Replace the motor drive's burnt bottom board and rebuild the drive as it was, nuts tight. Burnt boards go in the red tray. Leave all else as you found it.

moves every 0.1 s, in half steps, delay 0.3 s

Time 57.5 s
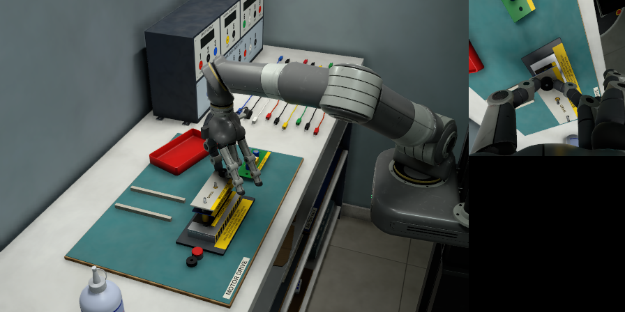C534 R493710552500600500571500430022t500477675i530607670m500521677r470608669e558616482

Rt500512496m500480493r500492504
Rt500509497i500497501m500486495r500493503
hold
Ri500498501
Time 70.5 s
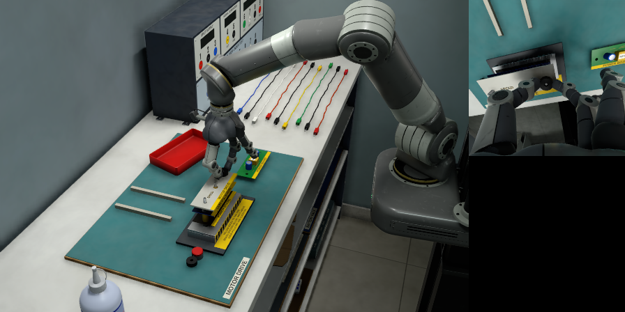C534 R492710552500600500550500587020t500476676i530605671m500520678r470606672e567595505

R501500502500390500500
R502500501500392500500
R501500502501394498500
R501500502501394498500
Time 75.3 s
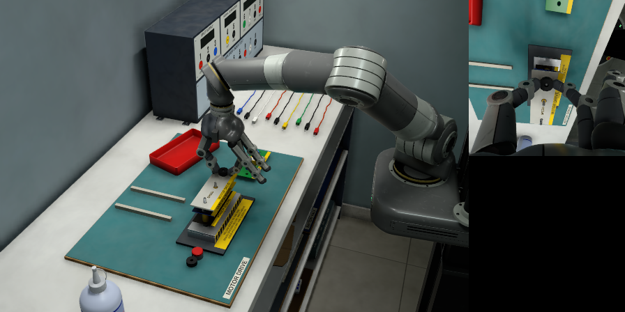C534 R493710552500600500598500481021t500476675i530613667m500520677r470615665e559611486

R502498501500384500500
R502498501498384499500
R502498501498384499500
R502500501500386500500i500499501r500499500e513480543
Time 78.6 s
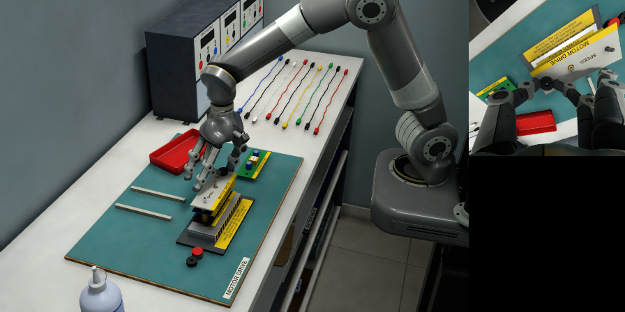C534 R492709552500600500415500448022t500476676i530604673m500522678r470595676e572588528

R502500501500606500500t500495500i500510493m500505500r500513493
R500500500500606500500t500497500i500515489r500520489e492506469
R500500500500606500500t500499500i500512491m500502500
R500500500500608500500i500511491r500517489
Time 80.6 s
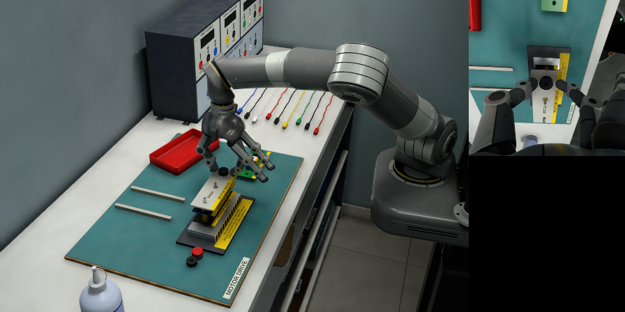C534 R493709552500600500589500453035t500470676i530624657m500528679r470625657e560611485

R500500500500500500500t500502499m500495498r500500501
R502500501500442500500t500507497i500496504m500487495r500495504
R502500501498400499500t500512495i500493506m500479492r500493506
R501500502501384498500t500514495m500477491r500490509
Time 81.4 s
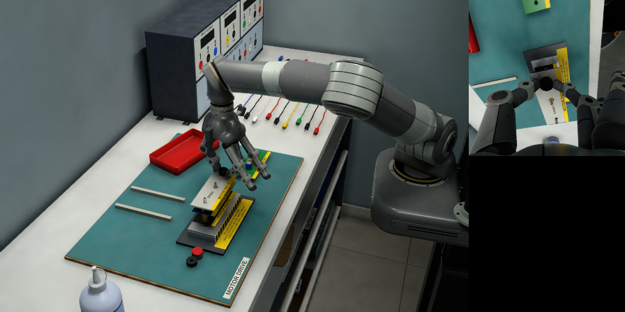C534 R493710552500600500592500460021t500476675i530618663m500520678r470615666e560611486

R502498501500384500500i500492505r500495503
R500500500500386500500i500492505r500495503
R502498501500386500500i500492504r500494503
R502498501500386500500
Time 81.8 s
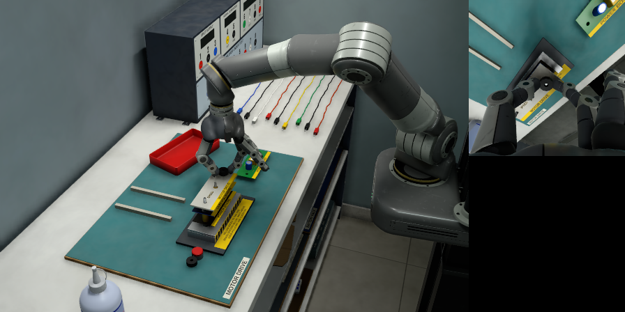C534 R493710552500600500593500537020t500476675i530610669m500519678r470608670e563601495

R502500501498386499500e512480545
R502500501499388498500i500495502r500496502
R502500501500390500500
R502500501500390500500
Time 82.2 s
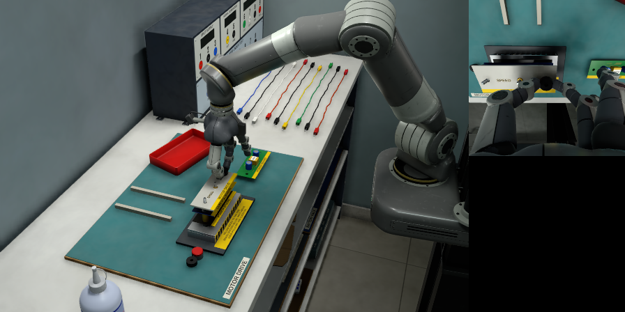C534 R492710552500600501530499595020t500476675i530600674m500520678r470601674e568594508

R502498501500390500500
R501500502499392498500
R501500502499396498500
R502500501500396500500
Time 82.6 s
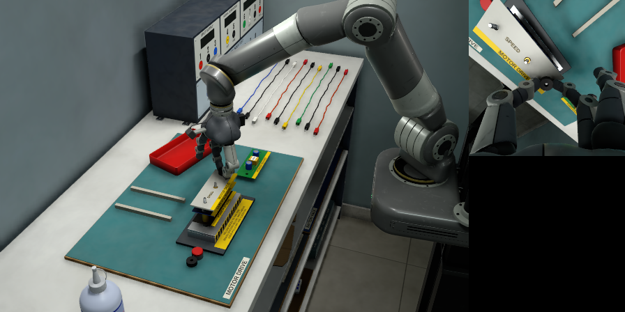C534 R492710552500600501446499584020t500476675i530595676m500520678r470597675e570590517

R502500501500396500500e507494521
R501498502500396500500
R501496502499396498500
R501494502499416498500
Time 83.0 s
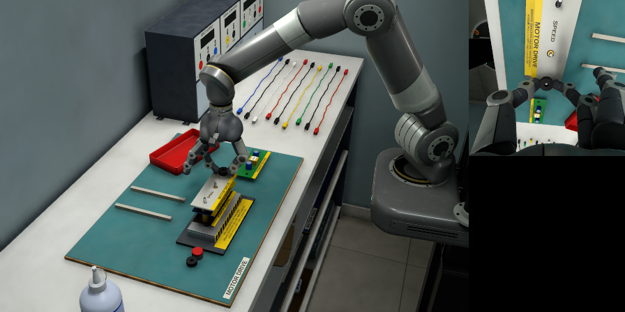C534 R492710552500600501402500517020t500476675i530595676m500520678r470597676e572588524

R501496502500458500500
hold
hold
hold
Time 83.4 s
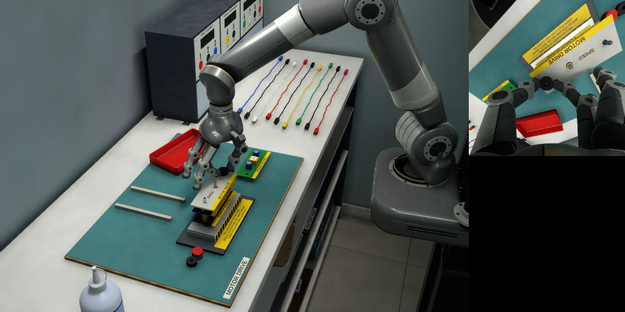C534 R492709552500600500418500443021t500476675i530595676m500520678r470597676e573587529

R500500500500500500500
hold
hold
hold
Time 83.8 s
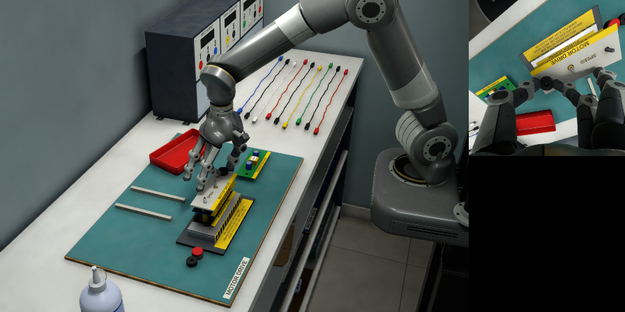C534 R492709552500600500419500441021t500477675i530595676m500520678r470597676e573587529

R501498502t500509497m500485495r500499500
R501496502500510500500t500502499m500496499r500499500
R501496502500548500500t500499500m500501500r500501500
R499498502501586498500t500498500m500502500r500501500
R499498502501602498500t500496500m500503499
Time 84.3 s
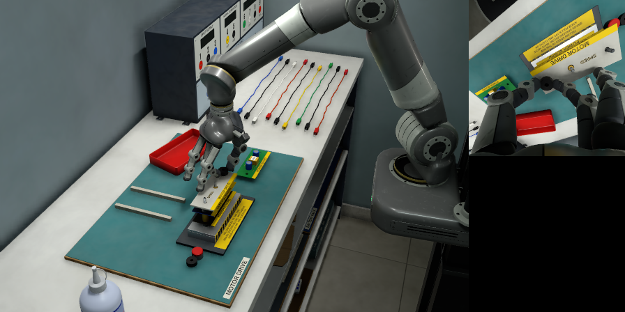C534 R492709552500600500417500444022t500476675i530595676m500521678r470596676e573587529

R500500500500604500500t500495500i500504498m500505499r500503498
R502500501500606500500t500495500i500515492r500515491
R502500501500606500500i500520489m500503500r500517490
R500500500502606501500t500499500i500519488r500516490e493508465
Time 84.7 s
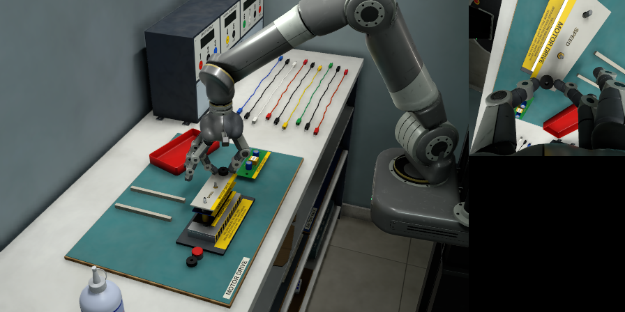C534 R492709552500600500400500503028t500473676i530595676m500524678r470597676e572588526

R500500500502606501500i500515489r500514490
R501500498500608500500i500510492r500510492
R502500501499610502500i500507494r500507494
R502500501499612502500
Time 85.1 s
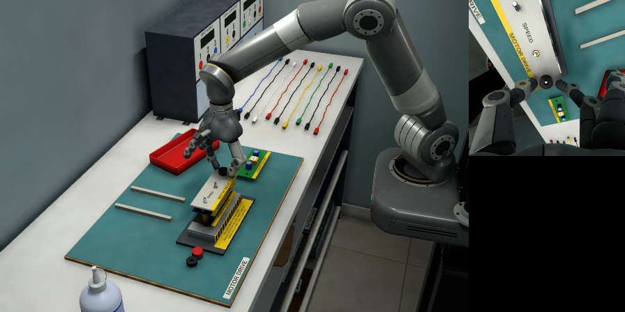C534 R492709552500600501434500575035t500469676i530615664m500528678r470615665e571589520

R502500499500612500500r500502498e486520453
R500500500501614498500
R498500499502614501500r500501499
R500500500502614501500
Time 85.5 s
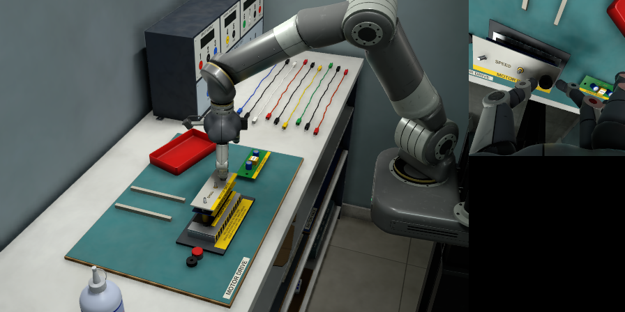C534 R493709552500600500515500599035t500470676i530624657m500528678r470624658e569591513

R502500501500614500500r500503497
R500502500500614500500
R500502500500616500500
R501500498500616500500
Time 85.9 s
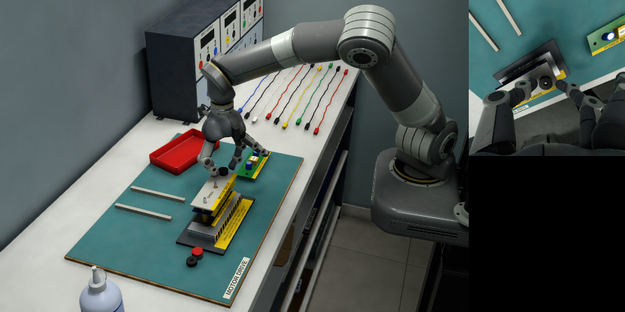C534 R493709552500600500591500541035t500470676i530624657m500528678r470623659e565599498

R501502498500614500500
R500504500500614500500t500505500m500495500r500503498
R499504502500614500500
R500502500500600500500
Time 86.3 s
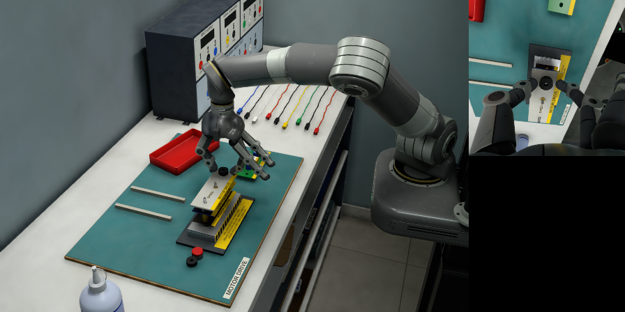C534 R493709552500600500593500464035t500470676i530624657m500528678r470622659e561607488

R500502500501554498500t500505500m500495500e482550474
R500502500501498498500t500505500m500496500
R501502502500440500500t500501500m500498500
R501500502498400499500t500506498i500496504m500490496r500496504
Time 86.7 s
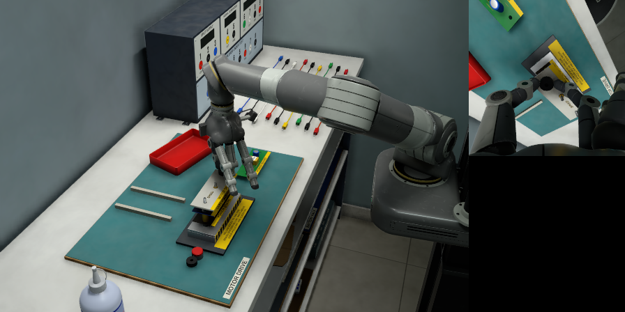C534 R493709552500600500540500408026t500474676i530624657m500523678r470624657e556622478

R502500501498386499500t500511495i500493506m500481492r500493506
R500500500500384500500t500514494i500493506m500478490r500493506
R502498501500384500500i500492506m500479491r500492506
R502498501500386500500t500514495i500492506m500478491r500492506
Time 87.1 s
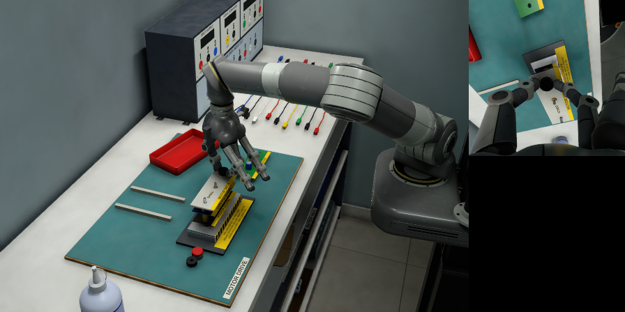C534 R493710552500600500586500450022t500476675i530622660m500521677r470622660e558614484

R502498501500384500500t500515495i500492506m500479492r500492506
R502498501500384500500i500492505r500492505
R502498501500386500500i500492505r500492505
R502498501500386500500i500492505r500492505
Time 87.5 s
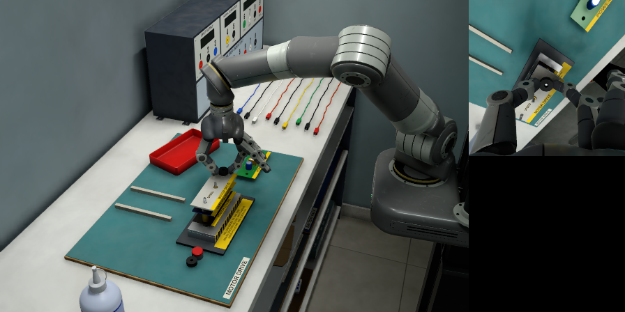C534 R493710552500600500597500526021t500476675i530613666m500520677r470613666e562604493

R502498501500384500500i500492505r500492505e514474547
R502498501498386499500
R502500501499388498500
R501500502501390498500
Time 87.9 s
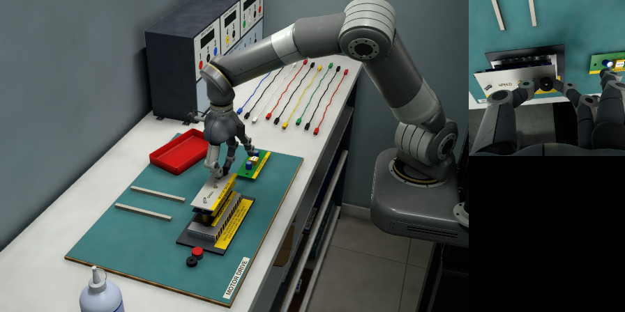C534 R492710552500600501529500596021t500476675i530603673m500520677r470603673e568594508

R501500502500390500500
R502500501500390500500
R501500502500392500500
R501500502498396499500e504494524
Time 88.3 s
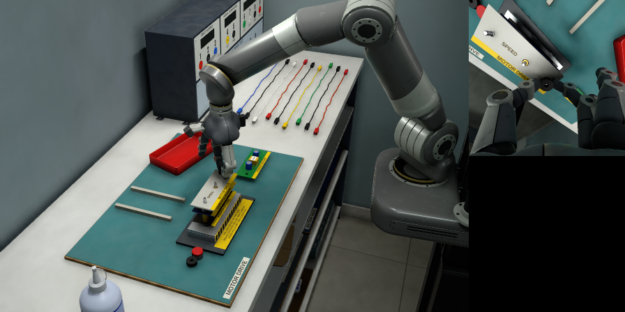C534 R492709552500600500446500584020t500477675i530599675m500520677r470599675e570590517

R501500502499396498500
R501500502501396498500
R501500502500396500500
R501496502500396500500
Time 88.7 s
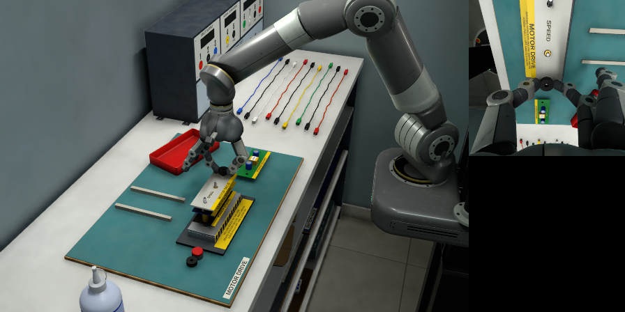C534 R492709552500600500402500517020t500477675i530599675m500520677r470599675e571588523

R501496502500416500500
R501498502500458500500
hold
R500500500
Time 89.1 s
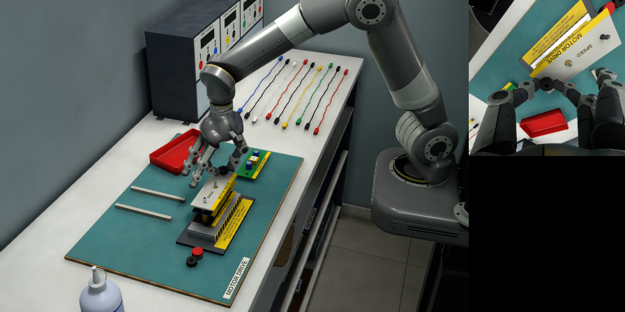C534 R492709552500600501413500451020t500477675i530599675m500520677r470599675e573587528

hold
R499498502t500511496i500500499m500481492
R499492502t500510497m500483494
R500482500t500509497m500485494
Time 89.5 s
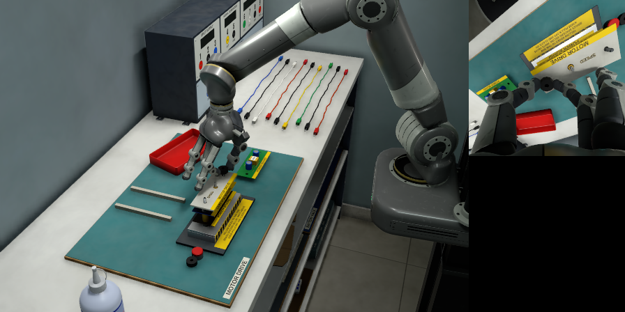C534 R492709552500600501419500442020t500477675i530599675m500521678r470599675e573587529

R502474501t500508498i500496501m500486495
R497472489500504500500i500496502m500487495
R488474468500514500500t500508498
R481480449500522500500m500488496
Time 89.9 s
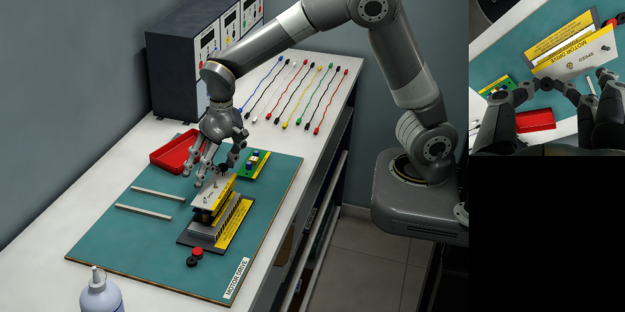C534 R492706552500600501419500442021t500477675i530599674m500521678r470599675e574587529

R478488438501526498500t500508497
R476496431501530498500
R471500424500534500500t500507497
R470500415498538501500t500507498e482514460
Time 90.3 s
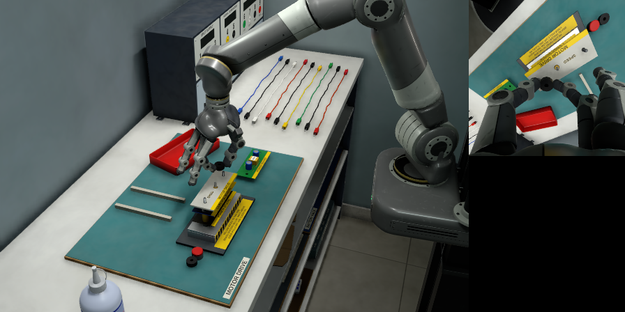C534 R490701544500600501412500452021t500476676i530595676m500521678r470599675e576586527

R467500408498540501500
R466500405499540502500m500489496
R465502407500540500500
R465502407500542500500
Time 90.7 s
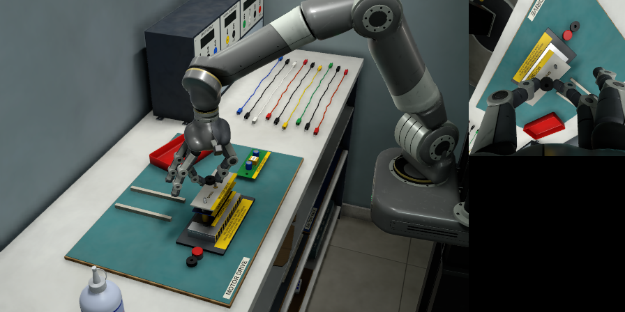C534 R482701523500600500402500482022t500476676i530595676m500521678r470599675e571589517

R466502405500542500500
R467514410499538502500
R472540422499534502500
R477564440499528502500
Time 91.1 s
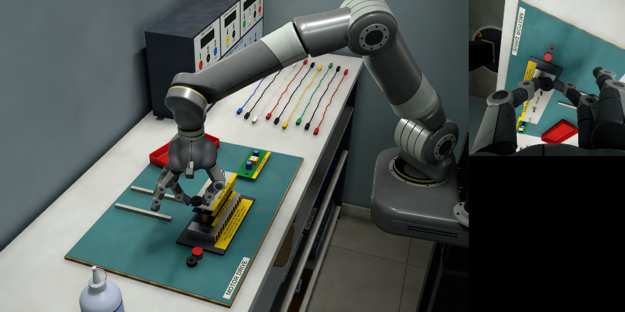C534 R476701505501600501401501510022t500476676i530595676m500521678r470599675e567593509

R486584461498518501500
R493596479498508501500e470540473
R497600495
R499592502499500502500
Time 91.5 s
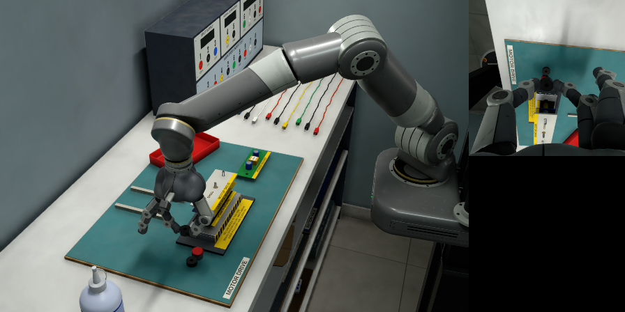C534 R470711489501600501406500534022t500476676i530595676m500521678r470599675e561602499

R501576504
R503556505
R501534502
R502516501
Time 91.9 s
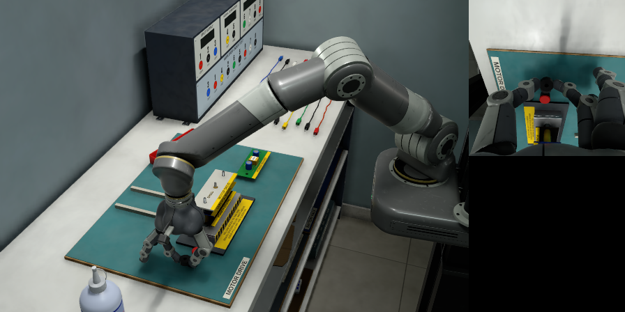C534 R469734487501600501407500536022t500476676i530595676m500521678r470599675e552612494

hold
hold
hold
hold
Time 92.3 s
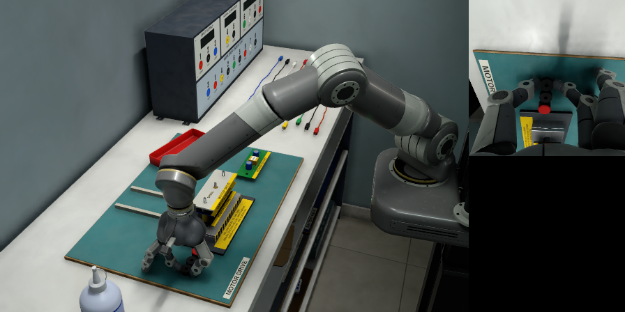C534 R470739487500600500407500536022t500476676i530595676m500521678r470599675e551614494

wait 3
R499502502
hold
hold
Rt500504499m500494498
R499500502t500501500m500499500
R499498502t500499500m500501500
R500496500t500497500m500502500
R500482500t500496500m500503500
R500462500t500500499m500499500
